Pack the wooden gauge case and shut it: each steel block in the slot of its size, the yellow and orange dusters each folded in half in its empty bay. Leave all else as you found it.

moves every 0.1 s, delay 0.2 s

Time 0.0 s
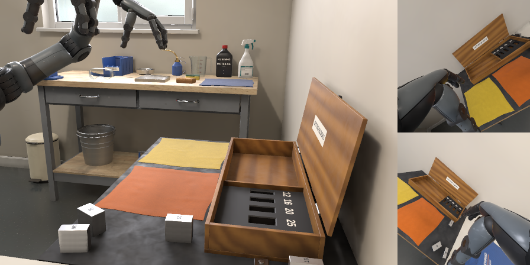C517 R440502407500600500599500489096t517487622i529606624m506607625r482607621e363510368 L460510516500600500401500512096t517513622i529394623m506393625r482393621e388516577

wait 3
Re499498498 Le499498502
hold
Re497496496 Le498495504
Re497495495 L500501500e497493505
R500501500e496493494 Le497492506
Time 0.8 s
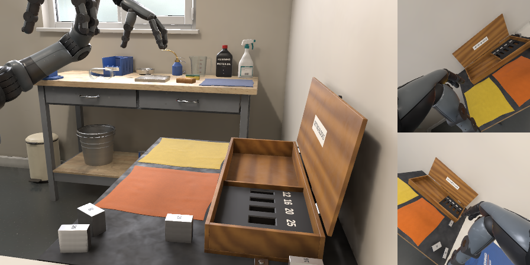C517 R440502407500600500599500489096t517487622i529606624m506607625r482607621e363510368 L460510516500600500401500512096t517513622i529394623m506393625r482393621e388515577

Re496493494 L499501500e497492506
Re496492494 Le496491506
Re495491494 Le496490506
Re495490494 Le496489506
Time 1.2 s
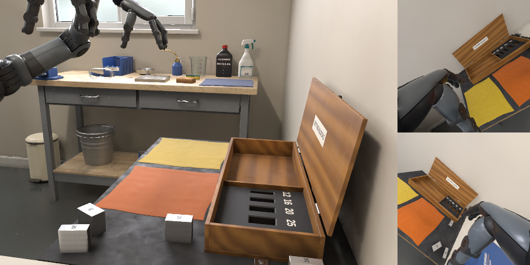C517 R440502407500600500599500489096t517487622i529606624m506607625r482607621e361507365 L460511516500600500401500512096t517513622i529394623m506393625r482393621e387512579

Re494489494 Le495487506
R500500500e494488494 Le495487506
Re494488494 Le496487506
Re494488494 Le496486506
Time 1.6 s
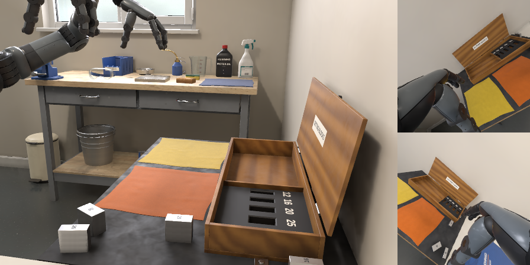C517 R440502408500600500599500489096t517487622i529606624m506607625r482607621e359503363 L459511516500600500401500512096t517513622i529394623m506393625r482393621e385507582

Re494487494 Le495486506
Re494487494 L500501500e496486506
R500500500e494485495 Le495484506
R501500500e494485495 Le495484505
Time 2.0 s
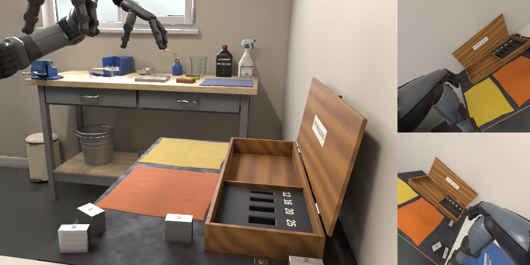C517 R440502408500600500599500489096t517487622i529606624m506607625r482607621e357497360 L460511516500600500401500512096t517513622i529394623m506393625r482393621e383501584

Re494485495 Le496485505
Re494484495 Le496484505
Re493483495 Le495482505
Re494483496 L499500500e496483504
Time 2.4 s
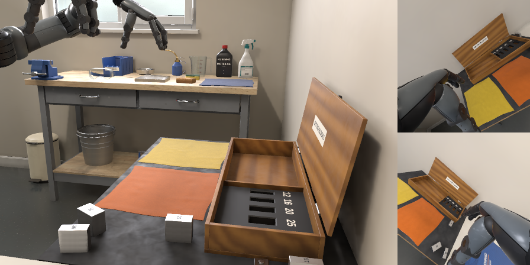C517 R440502408500600500599500489096t517487622i529606623m506607625r482607621e354491358 L460511516500600500401500512096t517513622i529394623m506393625r482393621e381495587

Re494483496 Le496483504
Re494483497 Le496483504
Re495484497 Le497484503
R500500499e496484497 Le498485503
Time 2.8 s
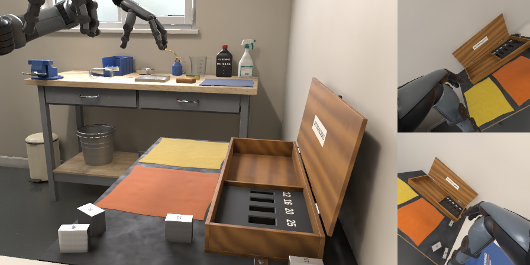C517 R440502408500600500599500489096t517487622i529606623m506607625r482607621e351483356 L460511516500600500401500512096t517513622i529394623m506393625r482393621e379487588

R501499499e496483497 Le498483503
Re496481498 Le498482503
Re496482498 Le498483502
Re497486498 Le499486502
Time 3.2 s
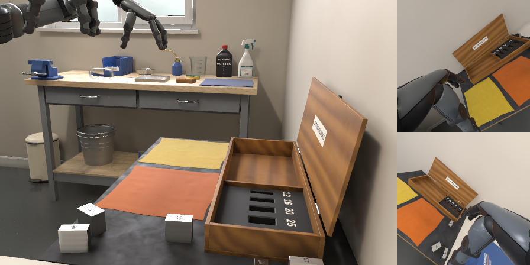C517 R441502407500600500599500489096t517487622i529606623m506607625r482607621e349476355 L460511516500600500401500512096t517513622i529394623m506393625r482393621e378480590

Re498489499 Le499490501
Re498490499 L500499500e499491501
Re499491499 Le500492501
hold
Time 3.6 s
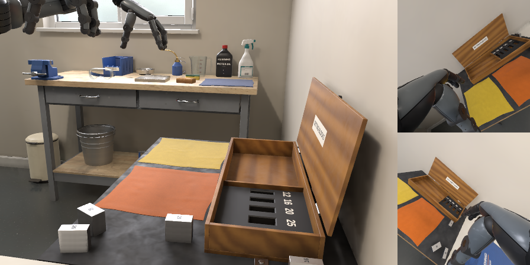C517 R440502407500600500599500489096t517487622i529606623m506607625r482607621e348470354 L460511516500600500401500512096t517513622i529394623m506393625r482393621e378474591

Re499494500 Le500495500
hold
R500498500e500496500 L500498500e500496500
hold
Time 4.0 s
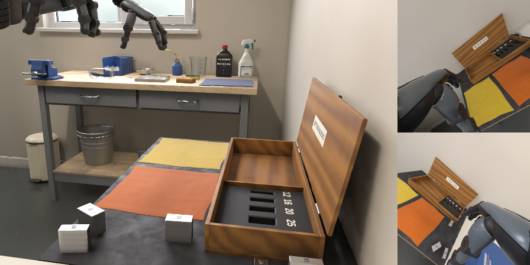C517 R440502407500600500599500489096t517487622i529606623m506607625r482607621e348467354 L460511516500600500401500512096t517513622i529394623m506393625r482393621e377471591

hold
hold
hold
B503500500
B512500500
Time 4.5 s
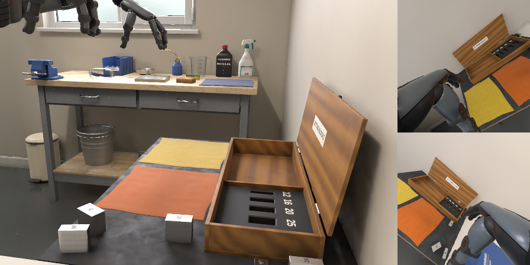C517 R440502407500600500599500489096t517487622i529606623m506607625r482607621e347466354 L460511516500600499401500512096t517513622i529394623m506393625r482393621e377470591

B525500500
B538500500
B549500500
B556500501
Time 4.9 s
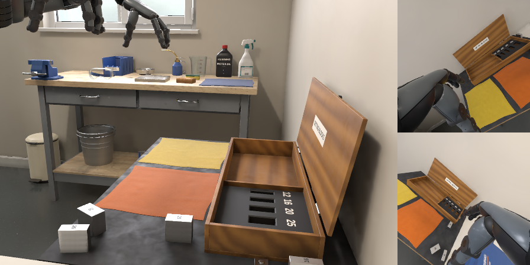C517 R444501407500600500599500489096t517487622i529606623m506607625r482607621e353466353 L463510515501600499401501512096t517513622i529394623m506393625r482393621e382470590

B559500501
B558500501
B554500500
B546500500
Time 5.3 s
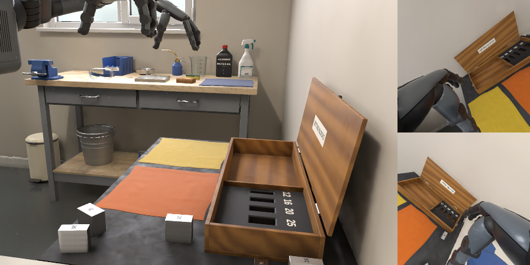C517 R469502404500600500599500489096t517487622i529606623m506607625r482607621e376466350 L488511513500600499401500512096t517513622i529394623m506393625r482393621e405470588

B534500500
B521500500
R495498501499500499500
R494497501
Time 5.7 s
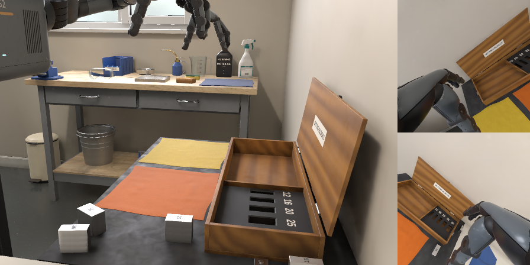C517 R489502402499600500599501489096t517487622i529606623m506607625r482607621e396466348 L508511510500600500401500512096t517513622i529394623m506393625r482393621e425470585

hold
hold
hold
hold
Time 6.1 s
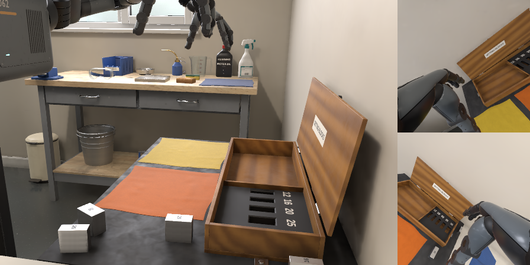C517 R489501402500600500599500489096t517487622i529606623m506607625r482607621e398466348 L508510510500600499401501512096t517513622i529394623m506393625r482393621e427470585

Rm500497500
Rm500480498r501487501
Rm500453484r503461495
Ri500499500m500444461r505439469
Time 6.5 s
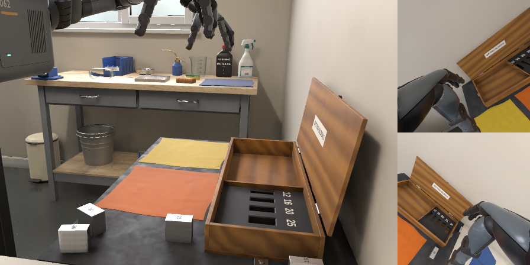C517 R491502402500600500599500489096t517487622i529606623m506606625r482607621e398466348 L510511510500600499401500512096t517513622i529394623m506393625r482393621e427470585

Rm500460455r504449452
Rm500483467r501474453
hold
Rr500500491
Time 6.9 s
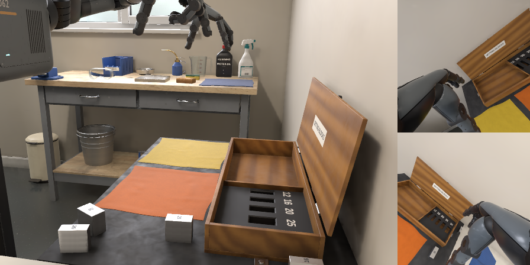C517 R490502402500600500599500489072t517487622i529605624m506547590r487546594e398466348 L509510510500600499401500512096t517513622i529394623m506393625r482393621e427470585

Rr500500497
R500500501501500500500
R500500504503500500500
R499501508506501501500
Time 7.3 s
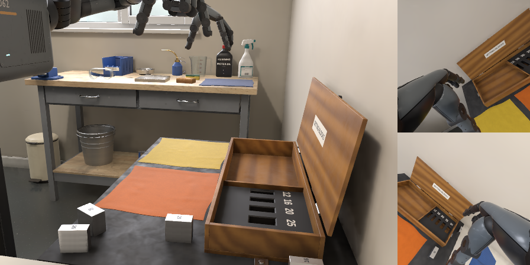C517 R490502402500600500599500489071t517487622i529605624m506544575r487540568e398466348 L509510510500600499401500512096t517513622i529394623m506393625r482393621e427470585

R497501513510501501500
R496501518515502502500
R495500522519503503500
R494498526523504504500
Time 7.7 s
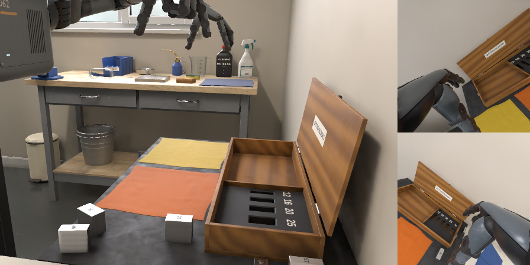C517 R490502406499600509599502488070t517487622i529605624m506543575r487540567e397466348 L509510510500600499401500512096t517513622i529394623m506393625r482393621e427470585

R494494530527506505500
R493491532531508508500
R493488534535510512500
R493484534538513516500
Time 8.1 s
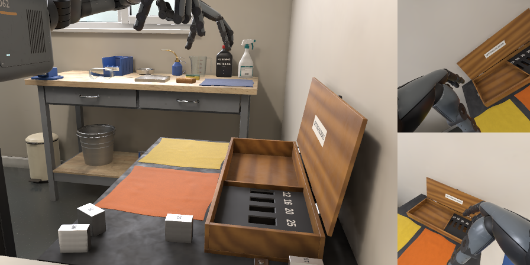C517 R487501418495591541598512484070t517487622i529605624m506543575r487540567e396468347 L509510510500600499401500512096t517513622i529394623m506393625r482393621e427470585

R493481534541516521500
R494478532543517527500
R496476527545518534500
R501475520546519539500
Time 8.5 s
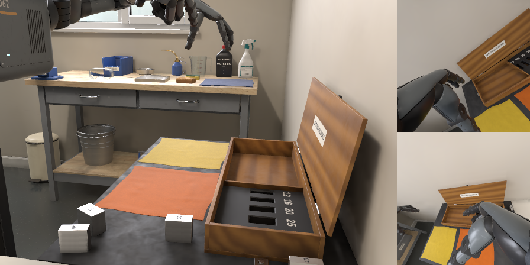C517 R484492434491554584587545481070t517487622i529605624m506543575r487540567e396472346 L509510510500600499401500512096t517513622i529394623m506393625r482393621e427470585

R507476512546520544500
R513478503546519547500
R519480495546519549500
R525483487546520549500
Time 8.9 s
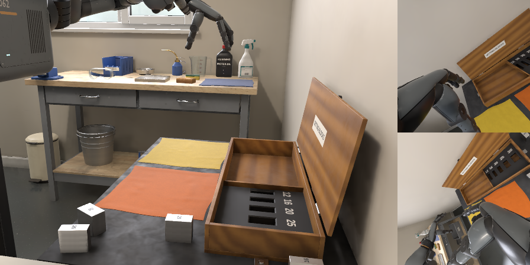C517 R485479443507488599545589508070t517487622i529605624m506543575r487540567e396477345 L509510510500600499401500512096t517513622i529394623m506393625r482393621e427470585

R529489479546520548500
R532498471546522547500
R531509466543522547500
R527523465541522548500
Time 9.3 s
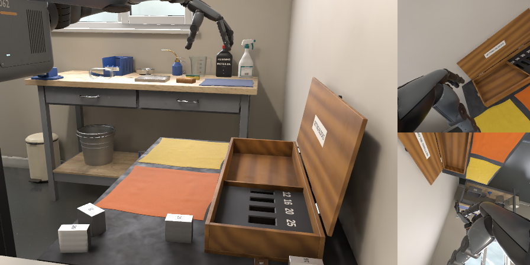C517 R495471439552453572495582557070t517487622i529605624m506543575r487540567e396484344 L509510510500600499401500512096t517513622i529394623m506393625r482393621e427470585

R520537466539521549500
R513549469536520548500
R507558470532519546500e488518499
R503565470525519542500e489520500
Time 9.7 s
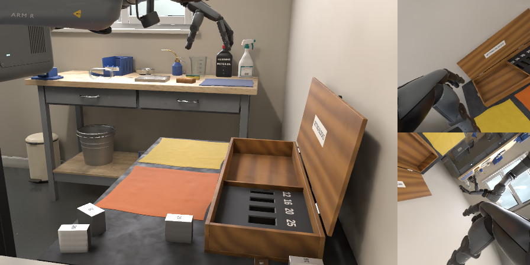C517 R510482421598486517485512598070t517487622i529605624m506543575r487540567e392492344 L509510510500600499401500512096t517513622i529394623m506393625r482393621e427470585

R500571468515517538500e493522502
R497575465507514534500e494524503
R492575466501510530500e494526504
R487573470498506527500e495525505
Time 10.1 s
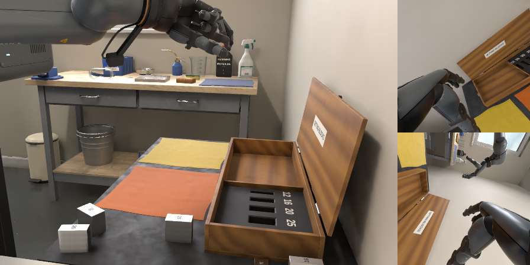C517 R511511406589546495518474595070t517487622i529605624m506543575r487540567e387500344 L509510510500600499401500512096t517513622i529394623m506393625r482393621e427470585

R483566477498501524500e497523506
R479558485499497521500e497520506
R478548491499495518500e497516505
R479538495500495514500e497514505
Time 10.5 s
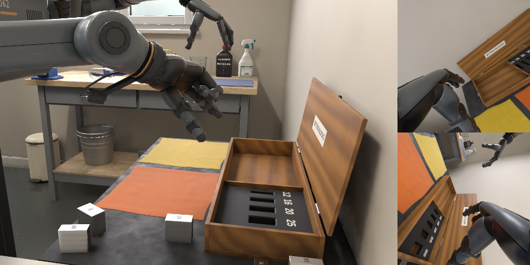C517 R505544394563577488535485593070t517487622i529605624m506543575r487540567e385511346 L509510510500600499401500512096t517513622i529394623m506393625r482393621e427470585

R481529498501495511500e497512504
R485521500502495509500e498509503
R490514500501497506500e500506503
R495507500501498503500
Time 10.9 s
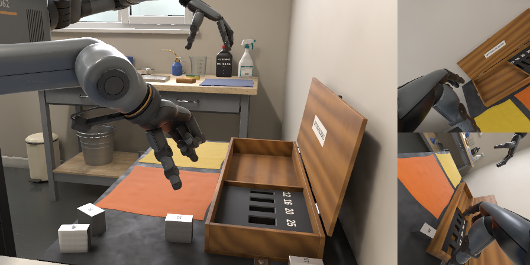C517 R495561391546589493530492595070t517487622i529605624m506543575r487540567e383517348 L509510510500600499401500512096t517513622i529394623m506393625r482393621e427470585

hold
hold
R500499500
hold
